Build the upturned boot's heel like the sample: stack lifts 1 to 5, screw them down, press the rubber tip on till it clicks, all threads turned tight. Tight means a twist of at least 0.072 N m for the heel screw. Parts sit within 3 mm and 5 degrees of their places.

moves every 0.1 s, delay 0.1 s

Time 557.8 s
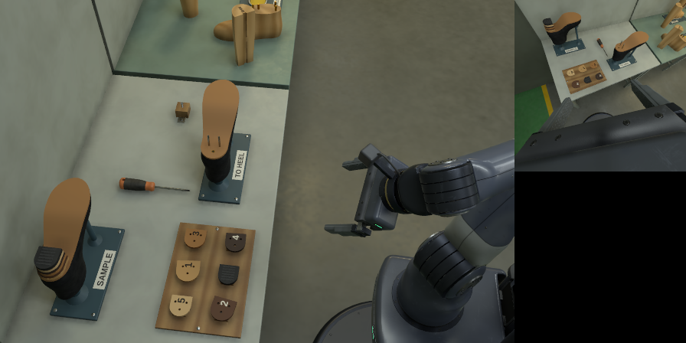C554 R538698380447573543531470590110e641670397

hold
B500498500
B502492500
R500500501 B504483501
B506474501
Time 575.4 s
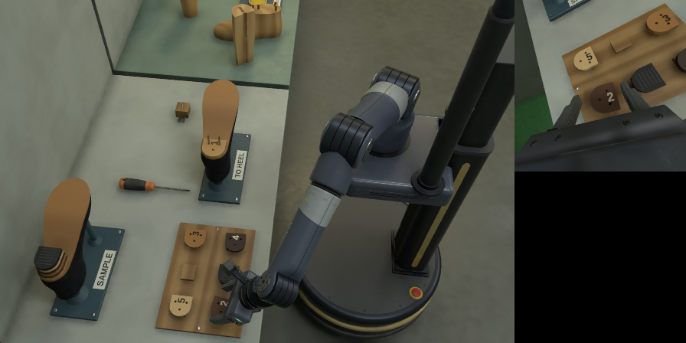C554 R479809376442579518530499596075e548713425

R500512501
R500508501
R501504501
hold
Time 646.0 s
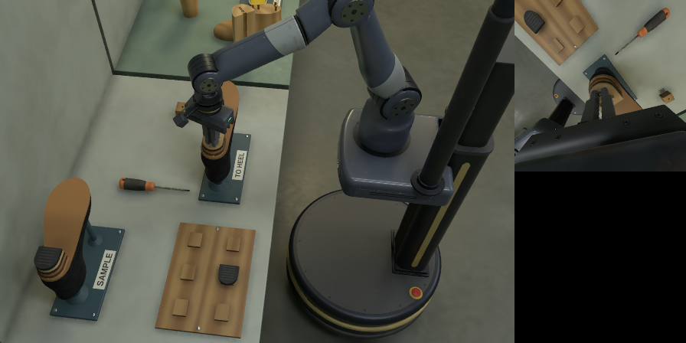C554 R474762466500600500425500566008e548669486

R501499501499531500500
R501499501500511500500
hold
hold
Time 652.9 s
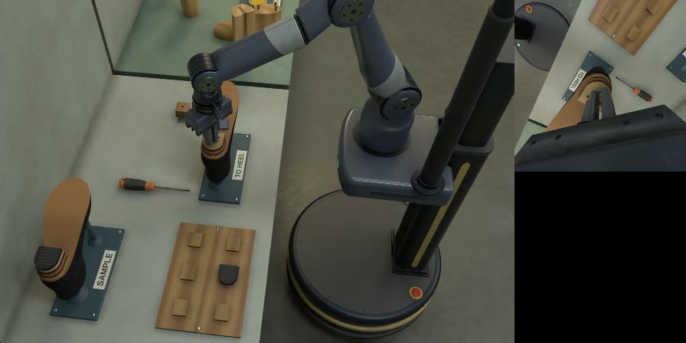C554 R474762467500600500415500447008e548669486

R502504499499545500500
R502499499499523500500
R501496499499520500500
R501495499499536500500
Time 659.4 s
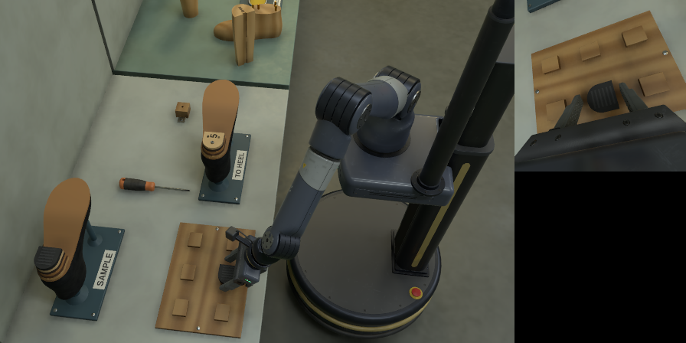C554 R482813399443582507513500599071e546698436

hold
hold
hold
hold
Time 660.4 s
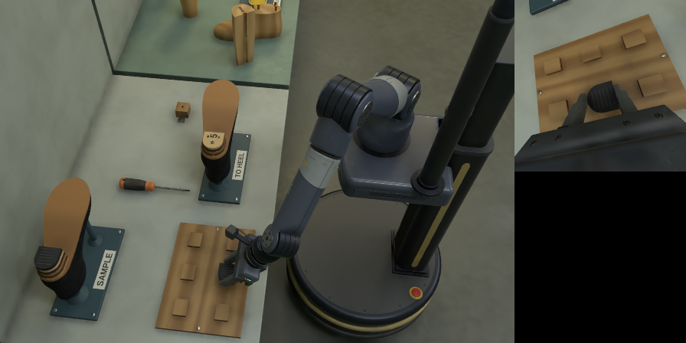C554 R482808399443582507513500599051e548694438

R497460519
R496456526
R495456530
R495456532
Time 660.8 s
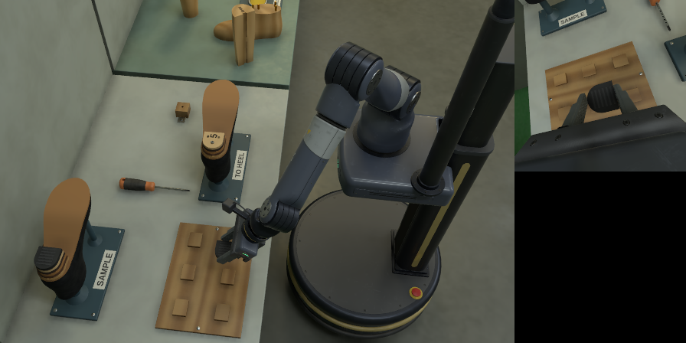C554 R480789410443582507513501599051e552681450

R495457531
R495457531
R494458532
R494460534
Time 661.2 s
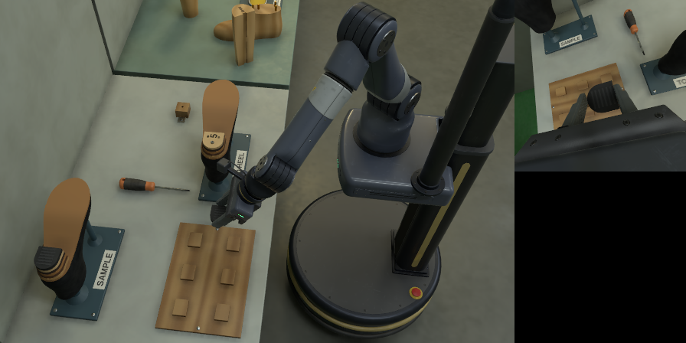C554 R477771423443582507513500599051e558670465

R495462537
R495468541
R494477546
R494487550
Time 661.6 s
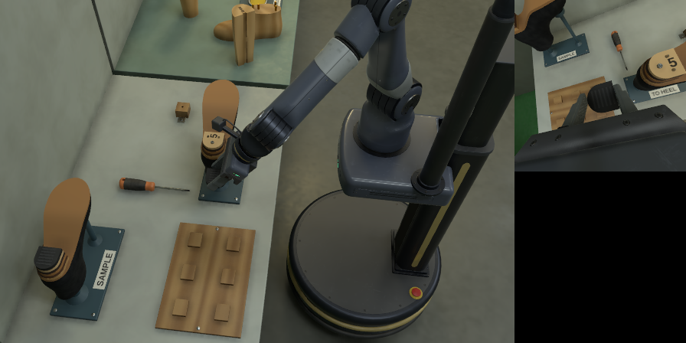C554 R475757442443582507513500599051e566663479

R495495552
R496501552
R496503547
R497503535
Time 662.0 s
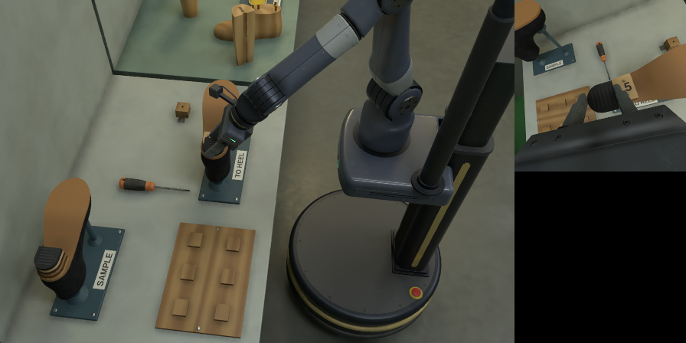C554 R473757463443582507513501599051e570660487

R499502521
R500500510
hold
hold
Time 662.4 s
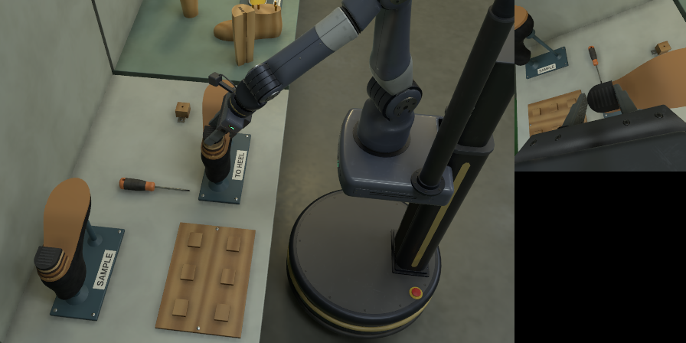C554 R473757469443582507513500599051e570660489

R500500501500500501500
hold
hold
R500503500
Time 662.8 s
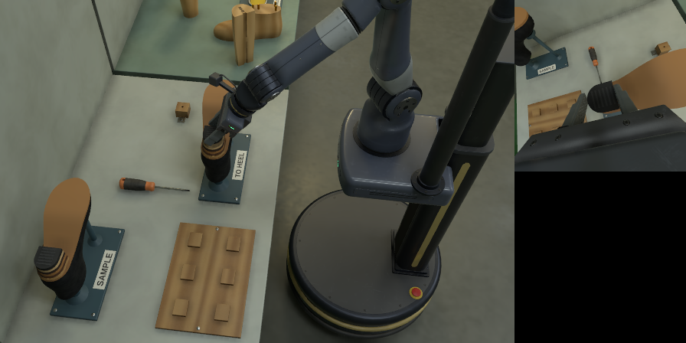C554 R472757469442581507513500599051e570660489

R500507500500501500500
R500508500
R501507500
R501507500
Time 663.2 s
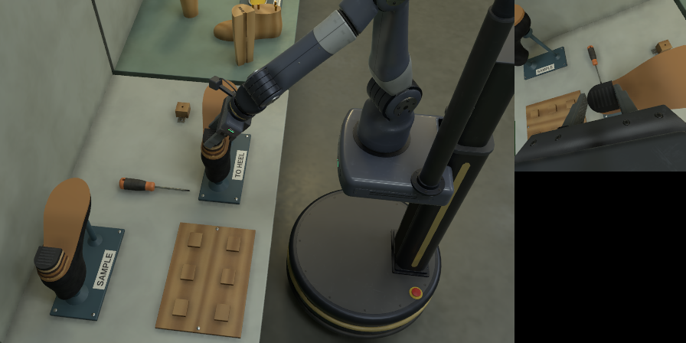C554 R472760469442581508514500599051e568661488

R501509501
R501512501
R501515501
hold
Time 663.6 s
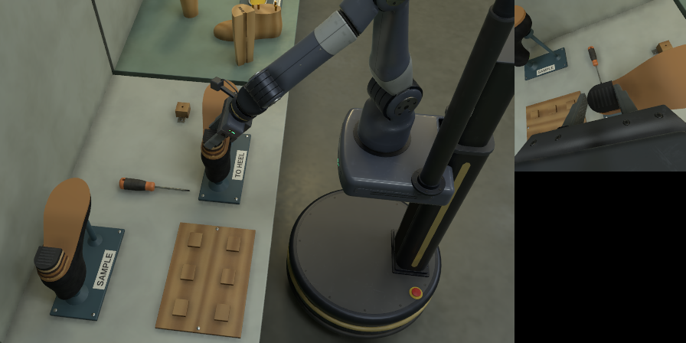C554 R472760469441580508514500599051e568661488

hold
R501510501
R501505501
R501501501
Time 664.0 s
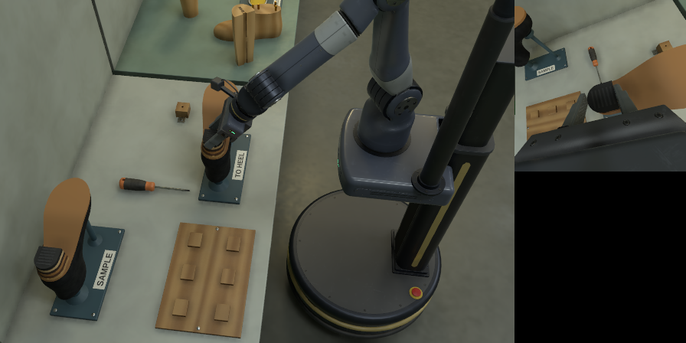C554 R472760469441580508514500599051e568661488

R501498500
R501497500
hold
hold
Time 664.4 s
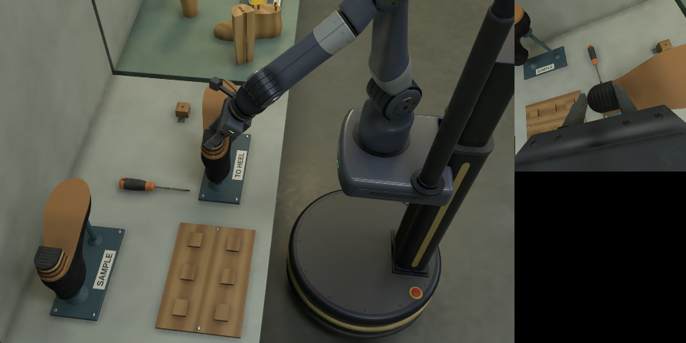C554 R472761469442581508514500599051e568661488

R501498500
R501499500500500500517
hold
R501500501
hold
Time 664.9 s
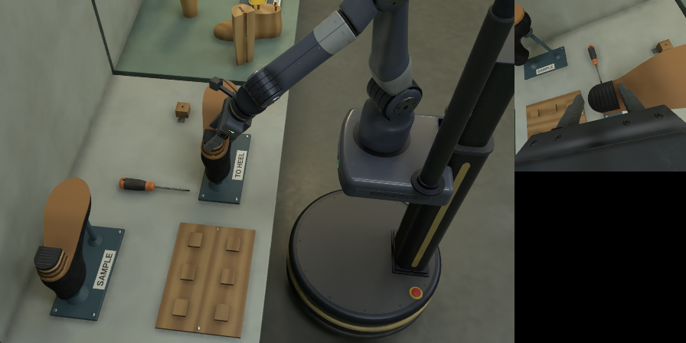C554 R472760468442581508514500599068e568661488

R501498501
R502489501
R505479500500500500532
R516474499
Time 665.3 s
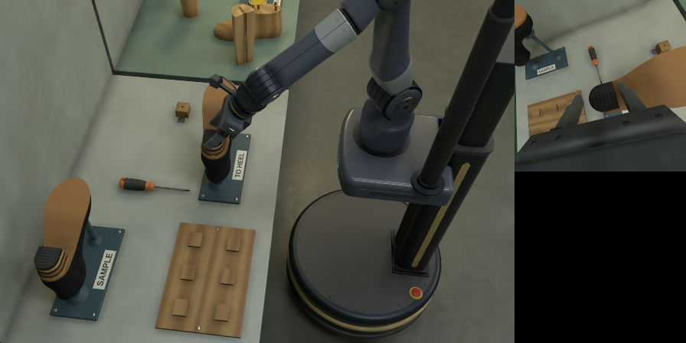C554 R473756468442581508514500599072e571660489

R527473498
R533474498
R534475497
R527481498
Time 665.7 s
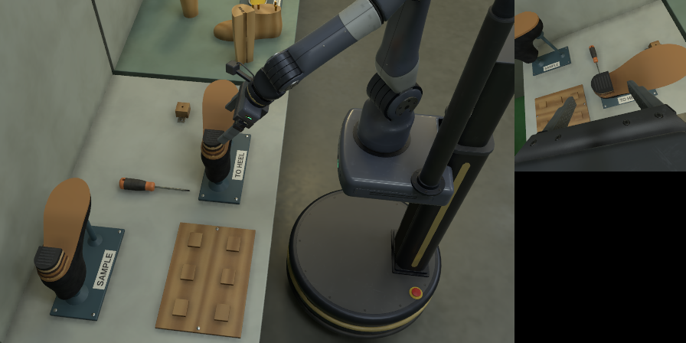C554 R486744467442581508514500599100e587657495

R518489499
R509495499
hold
hold
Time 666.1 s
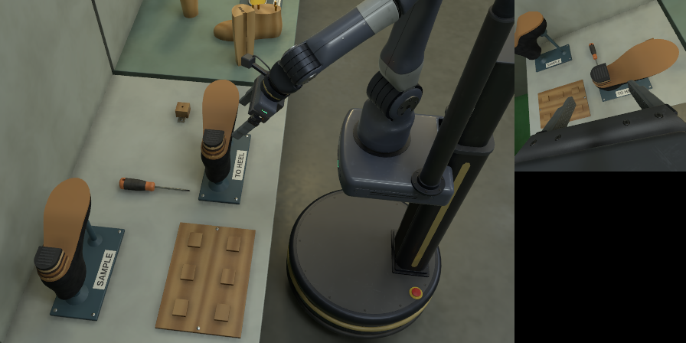C554 R491741466442581508514500599100e592657497

hold
hold
hold
hold
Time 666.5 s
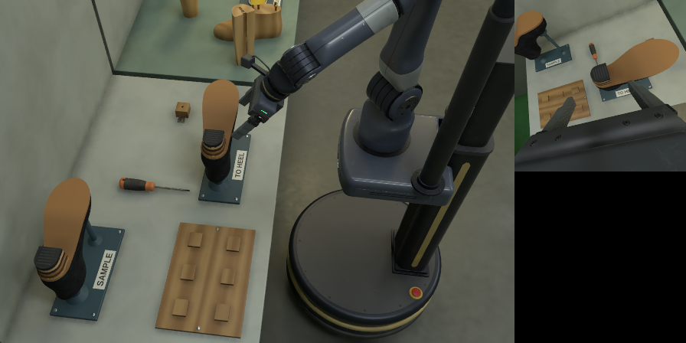C554 R491741466442581508514500599100e592657497

hold
hold
hold
hold
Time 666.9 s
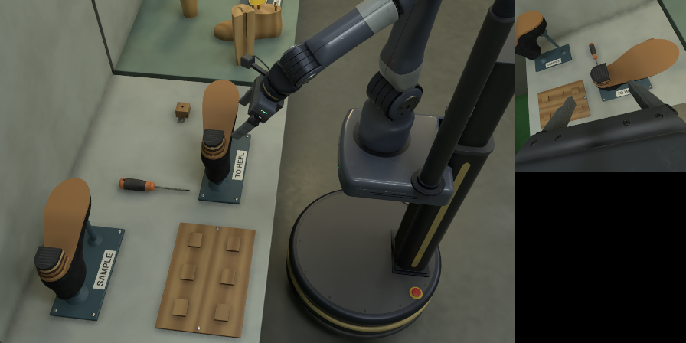C554 R491741466442581508514500599100e592657497

done
